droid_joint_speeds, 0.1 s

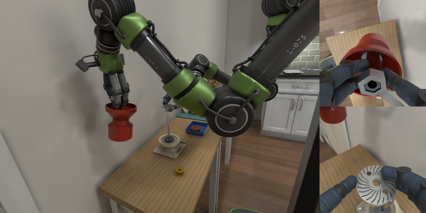R joints -23 0 120 49 -86 58, 505 82 242, 65 50 -58, 68 -72 13, 40, tips 0 -29 145, 12 19 144, -12 37 147. L joints 14 30 111 28 -108 153, 595 300 327, 0 0 -100, 87 -49 0, 14, tips 0 18 144, 12 -14 146, -12 -13 146. Torso joints 731. Camera 314 666 462, 35 -87 -34, -94 -34 -8

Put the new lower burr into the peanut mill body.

[0.21, 0.01, -0.25, 0.12, -0.03, -0.32, 0.80, 0.000, 0.000, 0.000, 0.000, 0.000, 0.000, 0.000, 0.000, 0.000, 0.00, 0.00, 0.00, 0.00, 0.00, 0.00, 1.00, 0.000, 0.000, 0.000, 0.000, 0.000, 0.000, 0.000, 0.000, 0.000, 0.000]
